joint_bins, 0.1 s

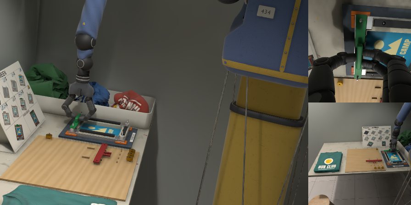R joints 24 102 -97 107 -16 -5 -18, 171 -788 54, 3 1 -100, -30 95 0, 10, tips 0 -18 158, 15 15 159, -15 15 159. Torso joints 946. Camera 2032 233 803, -90 -33 -28, -38 91 15

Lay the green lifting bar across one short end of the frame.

128 131 129 131 126 128 128 25 128 127 128 128 129 128 128 130 128 128
